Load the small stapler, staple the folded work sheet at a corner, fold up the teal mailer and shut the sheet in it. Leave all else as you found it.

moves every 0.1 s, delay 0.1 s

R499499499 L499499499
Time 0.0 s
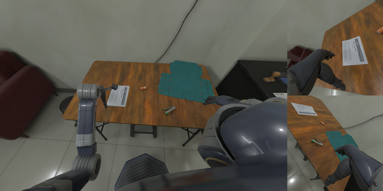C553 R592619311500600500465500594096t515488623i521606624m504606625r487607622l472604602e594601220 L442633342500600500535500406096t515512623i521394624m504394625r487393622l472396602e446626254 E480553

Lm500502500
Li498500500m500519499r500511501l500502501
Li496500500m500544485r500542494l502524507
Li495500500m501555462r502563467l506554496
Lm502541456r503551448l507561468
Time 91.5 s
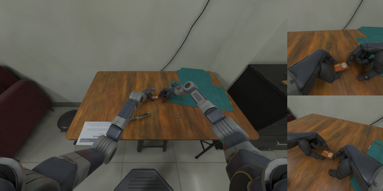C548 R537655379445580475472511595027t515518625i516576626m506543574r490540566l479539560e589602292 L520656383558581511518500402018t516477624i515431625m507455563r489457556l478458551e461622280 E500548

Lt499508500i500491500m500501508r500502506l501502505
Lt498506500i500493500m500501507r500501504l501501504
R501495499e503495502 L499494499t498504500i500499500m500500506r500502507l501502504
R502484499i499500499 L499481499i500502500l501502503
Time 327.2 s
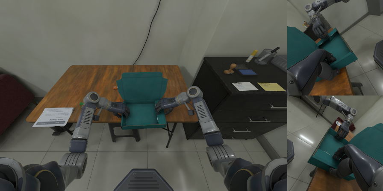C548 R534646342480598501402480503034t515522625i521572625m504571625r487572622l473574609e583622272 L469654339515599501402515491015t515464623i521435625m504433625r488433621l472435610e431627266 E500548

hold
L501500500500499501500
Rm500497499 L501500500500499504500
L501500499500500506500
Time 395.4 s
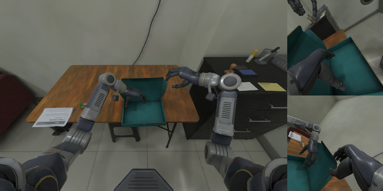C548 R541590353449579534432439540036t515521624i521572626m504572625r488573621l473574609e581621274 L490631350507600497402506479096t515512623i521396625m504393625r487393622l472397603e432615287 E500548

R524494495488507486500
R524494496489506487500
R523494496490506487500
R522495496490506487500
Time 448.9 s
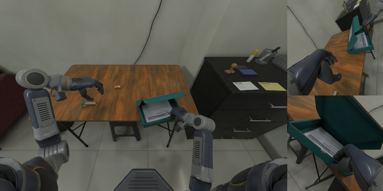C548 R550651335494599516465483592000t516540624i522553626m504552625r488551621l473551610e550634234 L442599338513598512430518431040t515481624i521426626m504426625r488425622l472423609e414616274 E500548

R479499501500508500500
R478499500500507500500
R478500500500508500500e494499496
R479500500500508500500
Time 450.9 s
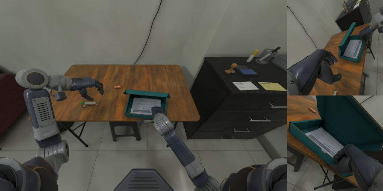C548 R520651336499599517497483598000t515540624i521553626m504552625r488551621l473551610e566633243 L442599338513598512430518431040t515481624i521426626m504426625r488425622l472423609e414616274 E500548

R501499497500493500500
R500498498501496500500
hold
hold
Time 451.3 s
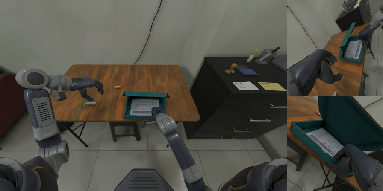C548 R520650335498598518488482598000t515539624i520553626m504552625r488550621l473550609e556634235 L442599338513598512430518431040t515481624i521426626m504426625r488425622l472423609e414616274 E500548

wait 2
Rt500513495i500491496m500498499
Rt500506498i500496498m500499499
Rt500499500i499500500m500501500
Rt500498500i499501500m500502500r500502500l500502500
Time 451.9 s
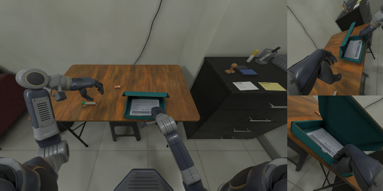C548 R520650336498598518488482598000t516539624i521554626m504553625r488550621l473550609e556634235 L443599338513598512430518431040t515481624i521426626m504426625r488425622l472423609e414616274 E500548

Rt500497500i500503500m500503500r500503500l500504500
Rt500497500i500504500m500504500r500505500l500505500
Rt500492500i500509500m500509500r500511500l500512500
Rt500485500i500514500m500511500r500515500l500520500
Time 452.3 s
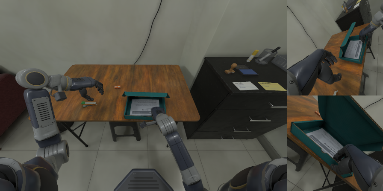C548 R520650336498598518488482598009t515534624i520559626m504558625r488556621l473557609e556634235 L443599338513598512430518431040t515481624i521426626m504426625r488425622l472423609e414616274 E500548

Rt500485500i501515500m500516501r500518500l499515500
Rm500513501l500513500
Rm500508500r500507500
hold
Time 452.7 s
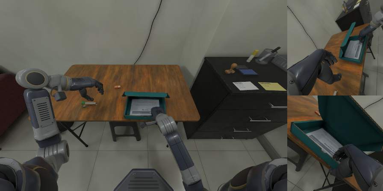C548 R520650336498598518488482598039t515520624i521574626m504574626r488574621l473575610e556634235 L443599338513598512430518431040t515481624i521426626m504426625r488425622l472423609e414616274 E500548

hold
hold
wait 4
R501492499
R501484499
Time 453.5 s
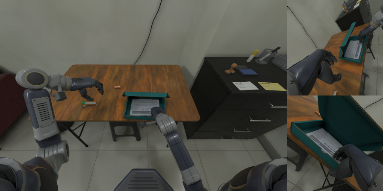C548 R521649336498598518488482598040t515519624i521574626m504574625r488574621l473576610e562634238 L443599338513598512430518431040t515481624i521426626m504426625r488425622l472423609e415616274 E500548

R502481499
R501481497
R502485490e504499503
R503489483e489503484
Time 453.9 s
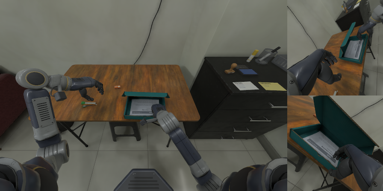C548 R520642335498598518488482598040t515519624i521574626m504574625r488574621l473576610e569633246 L442599338513598512430518431040t515481624i521426626m504426625r488425622l472423609e414616274 E500548

R505489481e509499493
R508488474500499500500e541491506
R513488467e552485504 L501500500
R522482473499495500500e545484499
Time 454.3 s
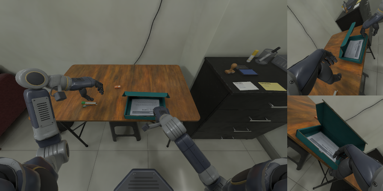C548 R524636323498598518487482597040t515519624i521574626m504574625r488574621l473576610e581629244 L442599338513598512430518431040t515481624i521426626m504426625r488425622l472423609e414616274 E500548

R531474487500490500500e539483495
R536470498500486501500e535482495
R538469505500485501500
R539468508501485500500
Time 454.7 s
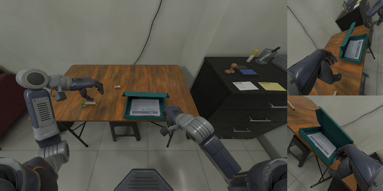C548 R539624321494598517470482593040t515519624i521574626m504574625r488574621l473576610e598621242 L442599339513598512430518431040t515481624i521426626m504426625r488425622l472423609e414616274 E500548

R539468509501485501500
R538468508501485501500
R537469508501485501500
R531473506501487501500
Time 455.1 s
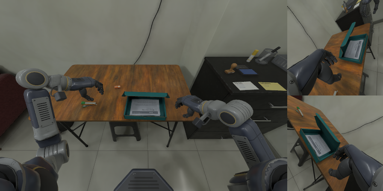C548 R556610325490598517449480584040t515519624i521574626m504574625r488574621l473576610e612609242 L442599339513598512430518431040t515481624i521426626m504426625r488425622l472423609e414616274 E500548

R525478505501489501500
R515486503
R505495500500498500500
hold
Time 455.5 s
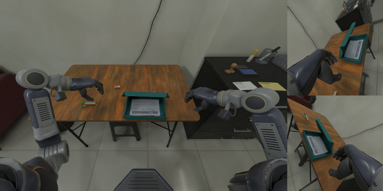C548 R563604327487598517441479578040t515519624i521574626m504574625r488574621l473576610e616604243 L442599338513598512430518431040t515481624i521426626m504426625r488425622l472423609e414616274 E500548

R499500499
hold
B506498500
B518495501
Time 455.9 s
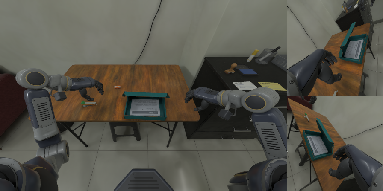C548 R563604327488598517441479578040t515519624i521574626m504574625r488574621l473576610e616604244 L442599339513598512430518431040t515481624i521426626m504426625r488425622l472423609e414616275 E500548

B528493502
B529493502
B519495501
hold
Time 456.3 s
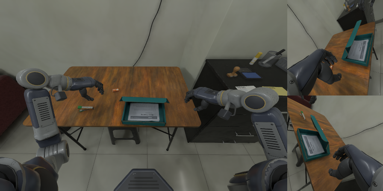C549 R563605326487598516441480578040t515519624i521574626m504574625r488574621l473576610e615603241 L442600338513599511430517431040t515481624i521426626m504426625r488425622l472423609e414616271 E500548

hold
hold
hold
hold
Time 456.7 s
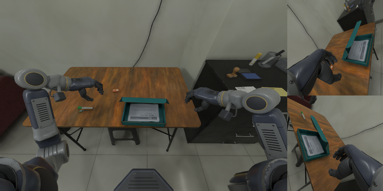C548 R563603327488598517441479578040t515519624i521574626m504574625r488574621l473576610e616604244 L442599339513598512430518431040t515481624i521426626m504426625r488425622l472423609e414616275 E500548

hold
hold
hold
hold
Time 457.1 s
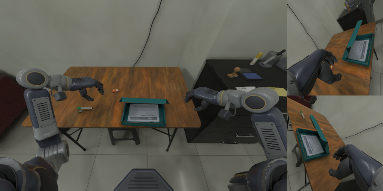C548 R563604327487598517441479578040t515519624i521574626m504574625r488574621l473576610e616604243 L442599338513598512430518431040t515481624i521426626m504426625r488425622l472423609e414616274 E500548

hold
R493497502501496503500 L507499500501503497500e498500498
R485495505502492506500 L515499499501507493500e497501495
R480493506502490508500 L520498497502509491500e502503496
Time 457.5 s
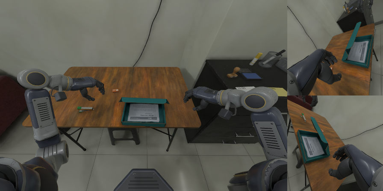C548 R560603328482597517437475574040t515519624i521574626m504574625r488574621l473576610e615604245 L446599338518598512427522435040t515481624i521426626m504426625r488425622l472423609e413616273 E500548

R476491507502488509500 L523498497503510490500e508506498
R475491507503487510500 L524498498502511489500
R477492507503488510500 L523498498502511489500
R480493506502490508500 L520498498502509490500
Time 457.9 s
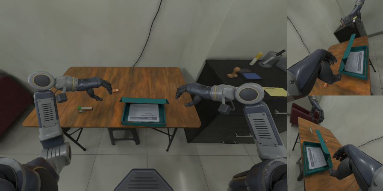C548 R549599331465592516429463560040t515519624i521574626m504574625r488574621l473576610e613606253 L457598338535593511422536448040t515481624i521426626m504426625r488425622l472423609e417618272 E500548

R484494504502492506500 L516499498502507493500
R491496502 L509499498501504496500
hold
R500500499500500501500
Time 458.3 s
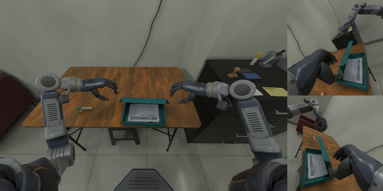C548 R544597333459590514427458554040t515519624i521574626m504574625r488574621l473576610e611607256 L462598337543590510422542454040t515481624i521426626m504426625r488425622l472423609e419620272 E500548

hold
hold
R499510506500502501500 L502511506500498499500
R497521513500503502500 L504521513500496497500
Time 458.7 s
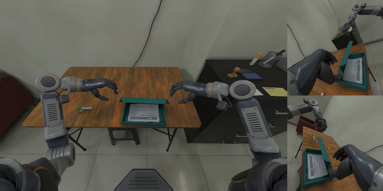C548 R544599334458590515428457555040t515519624i521574626m504574625r488574621l473576610e610608256 L462600339543590510423542453040t515481624i521426626m504426625r488425622l472423609e420620272 E500548

R496525515501503503500e489513497 L505525516500496496500
R497525515501504503500 L505525515500496497500
R497523515500504503500 L505524514500496497500
R496521513 L505521512
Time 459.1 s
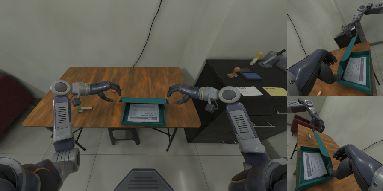C548 R542610341455587517434454559040t515519624i521574626m504574625r488574621l473576610e605614255 L464610346547587512428546448040t515481624i521426626m504426625r488425622l472423609e425624268 E500548

R495515509500500499500 L505515508501501501500
R494508504501497497500 L506509504501503503500
R494505502501496496500 L506505501501504504500
R494504501500496496500 L506503500500504504500
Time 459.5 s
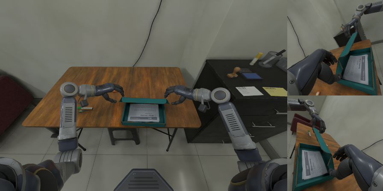C548 R540616345457589516430456556040t515519624i521574626m504574625r488574621l473576610e604614257 L467616348545589511425544451040t515481624i521426626m504426625r488425622l472423609e426624269 E500548

R494502500 L506502499
R493501499500501501500 L506501499500500499500
R494501498500503503500 L505500498500497497500
R496500498500504503500 L503500497500496497500
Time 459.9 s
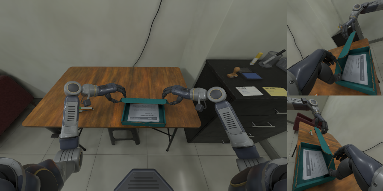C548 R538617345457589516430456557040t515519624i521574626m504574625r488574621l473576610e603615258 L469617348545589511425544451041t515482624i521426626m504426625r488425622l472423609e427625269 E500548

R496500498500503503500 L503500497500497497500t500499500
R495500499t500501500 L505500499
R494499500501500500500 L506500499500500501500
R493499500500498498500 L507499499500502502500t501498500
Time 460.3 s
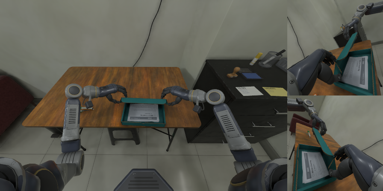C548 R536617345455588517433454558042t514517625i521574626m504574625r488574621l473576610e601616257 L471617348546588512427545449042t514483624i521426626m504426625r488425622l472423609e428626267 E500548

R492499500500496497500t501503500e506491511 L508499500501504503500t502497500
R493498501500496497500 L508499500501504503500i500500499
R492499500500496497500t502505499 L507499500500504503500t502496500
R492499500500496497500i500500499 L507499500500504503500t502495500
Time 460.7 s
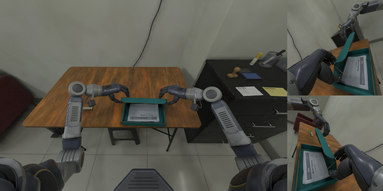C548 R533616345458590515428458555043t514516625i521574626m504574625r488574621l473576610e603613261 L474617348543590510423542453043t515484625i521426625m504426625r488425622l472423609e428625269 E500548

R492499501500496496500t502507499 L507499500500504503500t501494500
R493499501500496497500 L507500500500504503500t501493500
R495500500500497498500t501507499i500498500r500495500l499495500 L505500499500503502500t501491500
Rt501510499i500496500m500498500 Lt501490499i501500501
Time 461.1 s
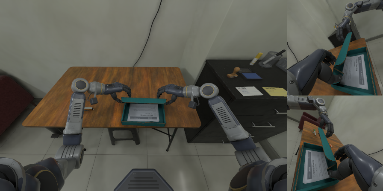C548 R531617346462592512423462550044t515515624i521574625m504574625r488573621l473575610e604610266 L476617349539592508418538457044t516485625i520425625m504426625r488425622l472423609e427622273 E500548

Rt500510499 Lt501489499
Lt500489498
Lt500489498i501501500
Lt500489498
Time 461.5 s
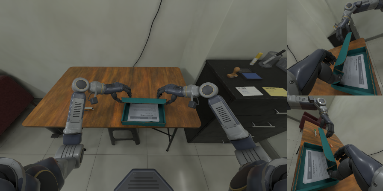C548 R531616346462592512423462550043t514515624i520573625m504572625r488569621l472571610e604610266 L476617349539592508418538458043t515483625i521425626m504426625r488425622l472423609e427622273 E500548

Lt501489498
Li501502500
Lt501489498
hold
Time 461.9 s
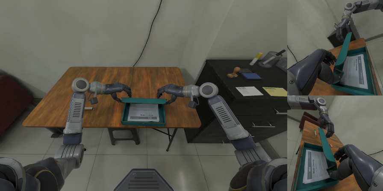C548 R531616346462592512423462550043t514515624i520573625m504572625r488569621l472571610e604610266 L476617349539592508418538457041t515482624i521425626m504426625r488425622l472423609e427622273 E500548

R498503496500499501500i501498500 L502503496501502499500t500489498
R498510490501496503500t500509499 L501509490502504497500i500503500
R499516486503494505500i501499500m500501500 L500515486502506496500
R499518485503493505500t500508499 L500517485502507495500
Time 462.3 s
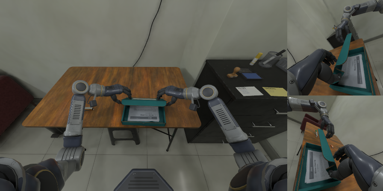C548 R531620343458590512422457546042t514515624i521573625m504572625r488569621l472571610e602614261 L476620346543590508418542462040t515481624i521425626m504426625r488425622l472423609e428625269 E500548

R498519486502493504500t500507499 L500518486502507495500
R498520487502492504500t500506500i500499500 L500519488502507496500i501503499
R498521488503492504500e492509490 L500520489502508497500
R498521489503492503500 L500520490502508497500
